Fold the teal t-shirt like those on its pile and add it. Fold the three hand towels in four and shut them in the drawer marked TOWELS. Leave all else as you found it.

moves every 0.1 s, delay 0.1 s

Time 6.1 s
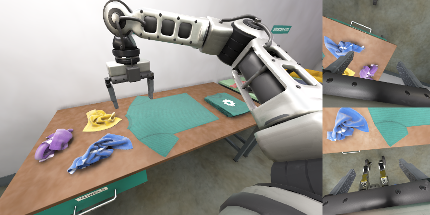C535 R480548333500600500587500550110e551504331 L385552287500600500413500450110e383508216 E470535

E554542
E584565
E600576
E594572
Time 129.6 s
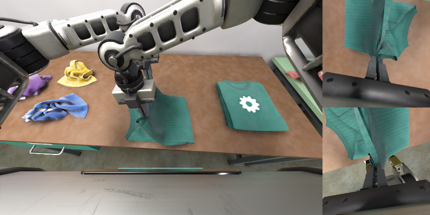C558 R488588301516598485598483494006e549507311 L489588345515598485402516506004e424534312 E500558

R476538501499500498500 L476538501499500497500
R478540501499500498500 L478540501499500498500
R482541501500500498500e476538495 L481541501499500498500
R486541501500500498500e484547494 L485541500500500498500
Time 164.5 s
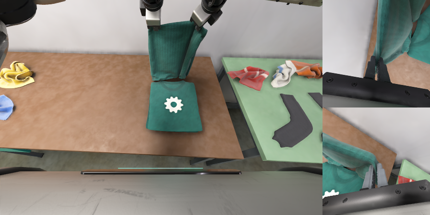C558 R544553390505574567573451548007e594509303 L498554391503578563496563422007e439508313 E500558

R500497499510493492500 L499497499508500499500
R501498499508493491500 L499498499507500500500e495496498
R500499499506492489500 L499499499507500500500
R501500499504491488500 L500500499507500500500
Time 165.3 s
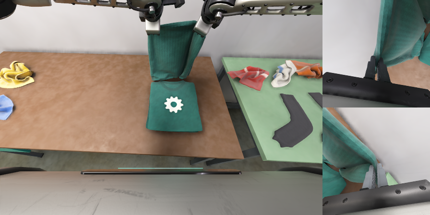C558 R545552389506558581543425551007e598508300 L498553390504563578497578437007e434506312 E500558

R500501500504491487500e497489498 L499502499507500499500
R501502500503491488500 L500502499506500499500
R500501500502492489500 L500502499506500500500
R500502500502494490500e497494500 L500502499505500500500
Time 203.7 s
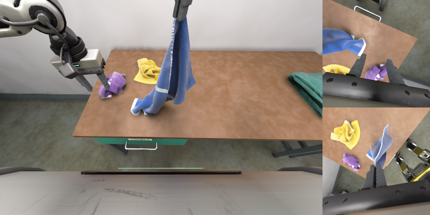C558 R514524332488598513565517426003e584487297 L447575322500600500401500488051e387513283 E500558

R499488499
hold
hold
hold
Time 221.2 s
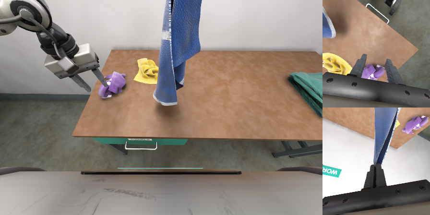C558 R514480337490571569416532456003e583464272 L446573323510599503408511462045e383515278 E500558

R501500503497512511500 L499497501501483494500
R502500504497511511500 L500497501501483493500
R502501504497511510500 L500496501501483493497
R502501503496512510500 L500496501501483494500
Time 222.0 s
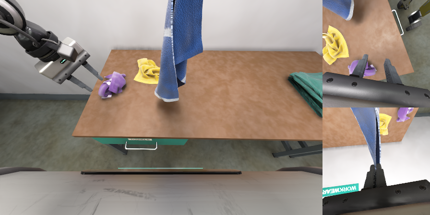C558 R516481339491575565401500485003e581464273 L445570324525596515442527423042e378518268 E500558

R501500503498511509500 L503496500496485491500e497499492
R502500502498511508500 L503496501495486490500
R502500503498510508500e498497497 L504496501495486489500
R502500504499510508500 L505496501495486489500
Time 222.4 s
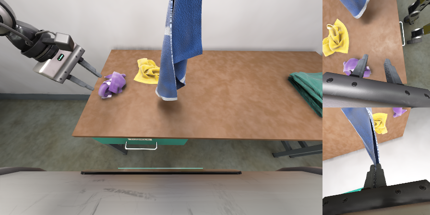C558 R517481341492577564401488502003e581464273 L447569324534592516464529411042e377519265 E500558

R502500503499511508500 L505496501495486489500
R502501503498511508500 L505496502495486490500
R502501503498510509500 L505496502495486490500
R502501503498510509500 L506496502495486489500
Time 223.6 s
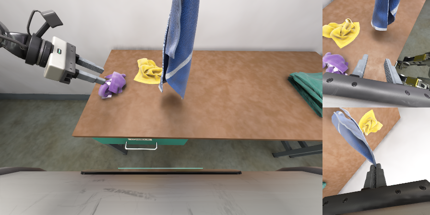C558 R519482345493578563423456546003e580463273 L454564327561574528535507407042e374523257 E500558

R503501504498512510500 L507498503499492488500
R503501504498514510500 L508498503502496488500
R503501504498515510500 L508498503505500488500
R503501504498515511500 L508498502506502488500
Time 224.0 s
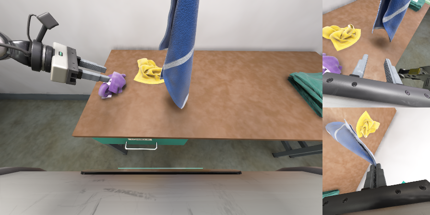C558 R520483347494579561439448560003e579463273 L458563328570563534544499410042e373525254 E500558

R503501504498514511500 L509498502506502487500
R504501505498514511500 L509498503506501487500
R504502505498515511500 L508499503506501488500
R503503504498515511500e497498497 L508499502506501488500
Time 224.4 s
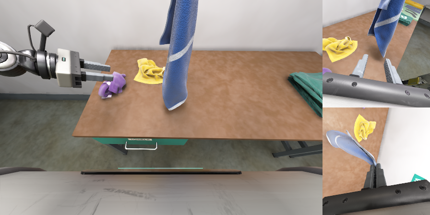C558 R522483349494579561463442572003e579463273 L461562329581546537542499409042e373527252 E500558

R503503504498515511500 L508499501506502488500
R503503504497514510500 L506498501506502488500
R504505504496512508500 L505499501506501489500
R503514504494507505500 L504500501504500492500
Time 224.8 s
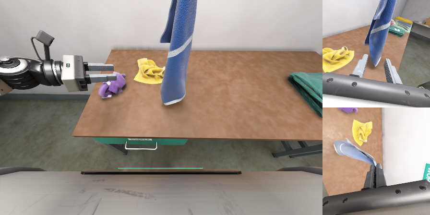C558 R523485350494581559488441580003e578463272 L464562330588528538540500408042e373528253 E500558

R503522503492502502500 L504502500503500494500
R503528502491500500500 L503502500502500496500
R502529502491499499500 L502503500502500497500
R501525501493499499500 L501502500
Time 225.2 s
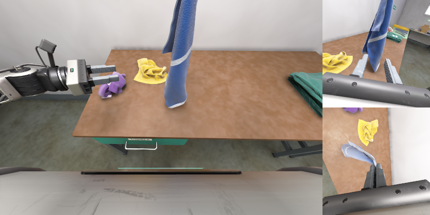C558 R525494352494587549492450586003e578465276 L465563330590520539540500408042e373530254 E500558

R501519501495500499500 L500502500501500498500
R501510500 L500501500500500499500
R500503500499500500500
hold
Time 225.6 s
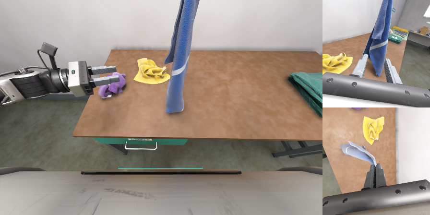C558 R525501352495590544492456589003e579467279 L465564330590517540540500408042e374530255 E500558

hold
hold
hold
hold
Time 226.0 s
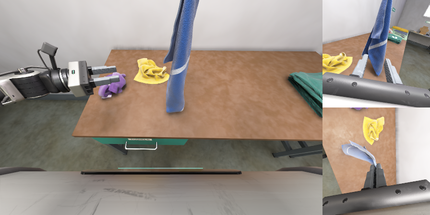C558 R525501352495590544491456589003e579467279 L466564330590518539540500408042e374530255 E500558

hold
R500499500
hold
hold
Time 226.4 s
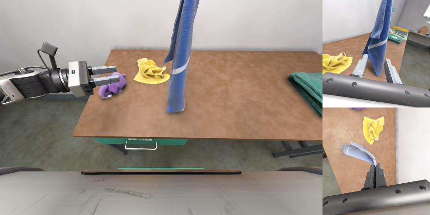C558 R525501352495590544492456589003e579467279 L466564330590518539540500408042e374530255 E500558

hold
hold
hold
hold
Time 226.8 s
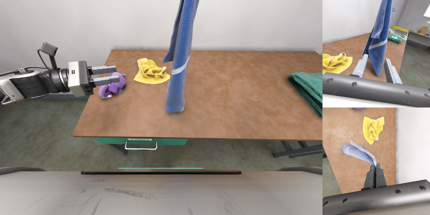C558 R525501352495590544491456589003e579467279 L466564330590518539540500408042e374530255 E500558

hold
hold
hold
hold
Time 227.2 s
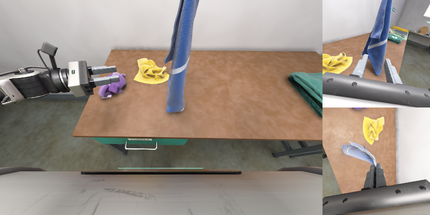C558 R525501352495590544491456589003e579467279 L466564330590518539540500408042e374530255 E500558

hold
hold
hold
hold
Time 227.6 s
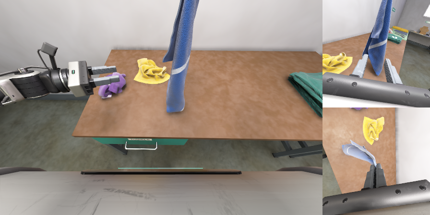C558 R525501352495590544491456589003e579467279 L466564330590518539540500408042e374530255 E500558

hold
hold
hold
hold
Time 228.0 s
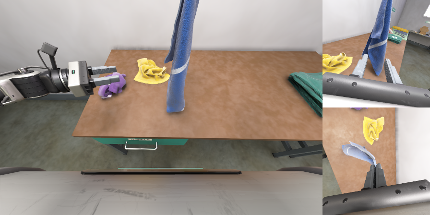C558 R525501352495590544491456589003e579467279 L466564330590518539540500408042e374530255 E500558

hold
hold
hold
hold
hold
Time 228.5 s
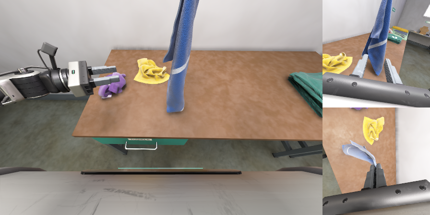C558 R525501352495590544491456589003e579467279 L466564330590518539540500408042e374530255 E500558

hold
hold
L510497500500497500497
L519494501500494500495
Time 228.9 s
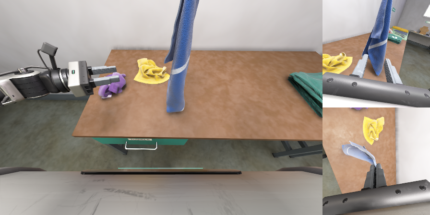C558 R525501352495590544491456589003e579467279 L466564330590518540541500409042e374530255 E500558

L521494501500494500500
L518495502501494500500
L517496502501494500500
L517496501500494500500
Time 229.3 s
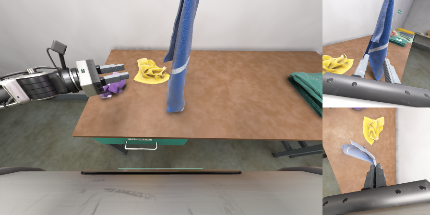C558 R525501352495590544491456589003e579467279 L474561330586517548549500413037e374532258 E500558

L518497501500494500500
L517498501500494500500e508531506
L516498501500493500500e508532505
L515497502500493500496e510530507
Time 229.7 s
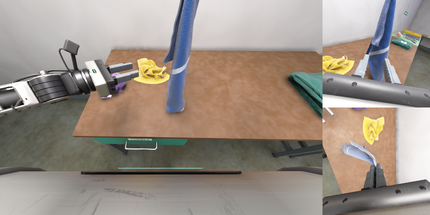C558 R525501352495590544491456589003e579467279 L482560331581518555556500417037e376541261 E500558

L520496504500491499500e516535514
L526498504500489499500e524544520
L527499506500489500500e530544523
L526500508500492500500
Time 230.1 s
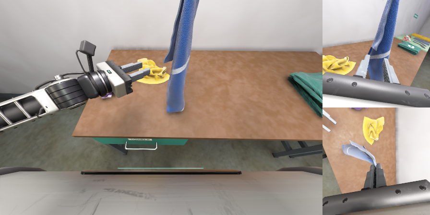C558 R525501352495590544491456589003e579467279 L491559332573517566567500426033e383556267 E500558

L524502513500495500500
L521504518
L516504519
L511504516
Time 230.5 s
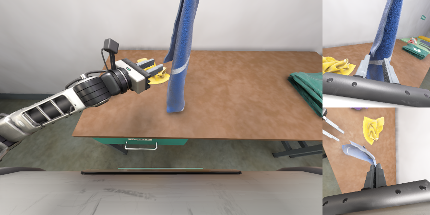C558 R525501352495590544491456589003e579467279 L501560338569517571572500430033e396568276 E500558

L506503510
hold
hold
hold
hold
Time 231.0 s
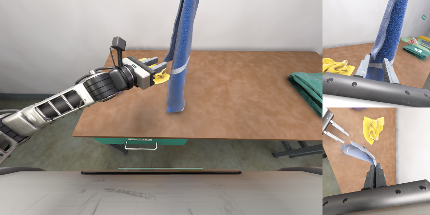C558 R525501352495590544491456589003e579467279 L503561342569517570572500430033e399569280 E500558

L504502505
L509503510500500500497
L512503513
L513503513
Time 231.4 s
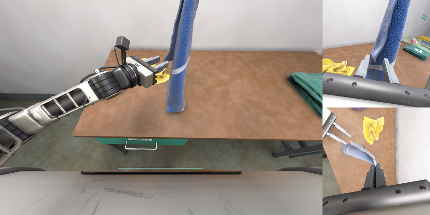C558 R525501352495590544491456589003e579467279 L506562344569517570572500430033e401570281 E500558

L512503512
L510503511
L508502508500500500491
L505501505501500500470
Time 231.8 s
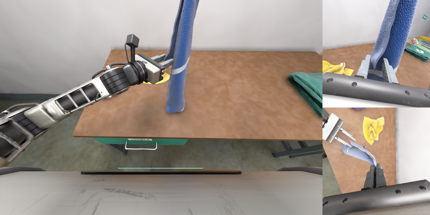C558 R525501352495590544491456589003e579467279 L511563349569517570572500430020e407571286 E500558

L503501503
hold
hold
hold
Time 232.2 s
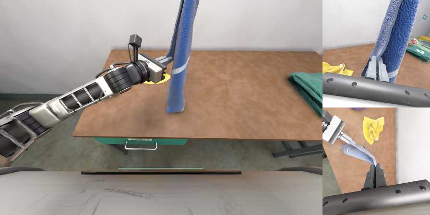C558 R525501352495590544491456589003e579467279 L512564350569517571572500430003e409572287 E500558

L501500500
hold
hold
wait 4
R500500499 L498500501499504502500
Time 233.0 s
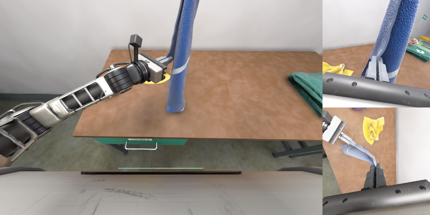C558 R525501352495590544491456589003e579467279 L512564350569517571572500430003e409572287 E500558

R500500499500500501500 L496500501498509503500
R500500499501501502500 L493499500497514505500
R501500499501501503500 L492498499497516506500
R502499498 L491495498497516506500
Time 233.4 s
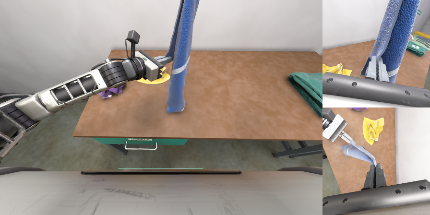C558 R525501352494589545492455589003e580467279 L511564351576521562563501422003e403562290 E500558

R503499498500501502500 L491494498497516505500e483436511
R502499498500502502500 L498494494497515503500e492433512
R502500499 L504495491498513502500
R502500499 L499497497498507503500
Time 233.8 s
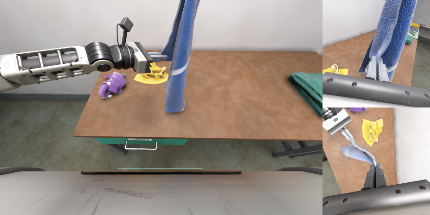C558 R526501351492589546495454589003e582467278 L508561349586529542543502410003e396536295 E500558

R502500499500500501500 L488495507500501503500e513435504
R501500499 L489495506500502502500e514448501
R501500499500501501500 L493496502499504502500e515462501
R502500499501501501500 L495496498498508503500e518463500
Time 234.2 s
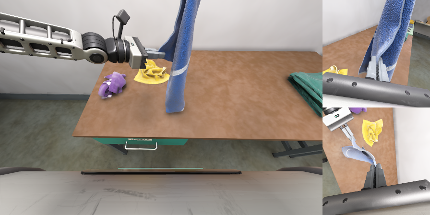C558 R526501351491588546496454589003e583467277 L505559350588531536537503407003e401510298 E500558

R503499498501501502500 L492492496498513504500e524456498
R505499496501501503500 L489488495498515506500e524459496
R506499496501501503500 L488486496498514509500e515471493
R506498496501500503500 L486485496500510511500e505479489
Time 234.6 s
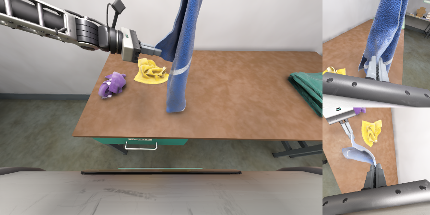C558 R528501350489588547498452588003e585468276 L502556349590537521522502402003e409494296 E500558

R507495496502498504500 L484481496503503513500e497478482
R509493495503497505500 L484476496507498515500e494474475
R511492494503497505500 L486472495508496516500e495473471
R511492494503497505500 L486471495508495517500e498473470
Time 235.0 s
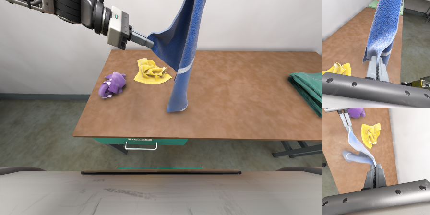C558 R531499348483585550499450586003e592469273 L495547348583553517514510402003e409484289 E500558

R510493495503497505500 L486471496508495516500e501474471
R508495495504498505500e519510494 L486472496509496516500e505476472
R507496495504498505500e519513496 L486472496508496517500e508477472
R507496495503497505500e517513497 L487471496508496517500e511478473
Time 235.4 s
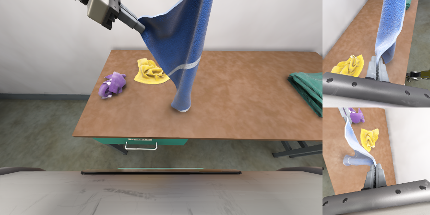C558 R535496346475581553499445584003e600473270 L489535346567567530517526405003e409473277 E500558

R507496495503497505500 L488471497508496516500e513479473
R506497495504497505500 L489471496509496516500e514481474
R505497495504497505500 L489470496509495516500e513484476
R505497495504497505500 L490469496508495516500e512487480
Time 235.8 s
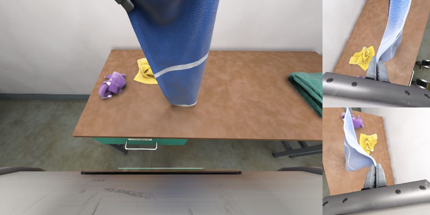C558 R538495344467576556500441581003e606477268 L484522344548577543514541410003e414464265 E500558

R504497495503497505500 L490469497508496516500e511490483
R503498495503497505500 L491469497508496517500e509493488
R502499495503497505500 L492468497509496516500e505496493
R502500495504497504500 L493468497509496515500e504498497
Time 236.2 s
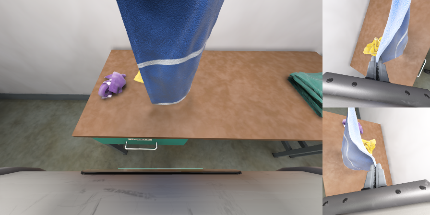C558 R539494341459571558501437578003e612482265 L480509342526580555508554417003e419460258 E500558

R501500496503497504500 L494471497508496514500e505498499
R501499497503498504500 L495476497506496512500e506498500
R501500497502499503500 L497482498504497509500e506497500
R500500498501499502500 L498488499503499506500e505498500
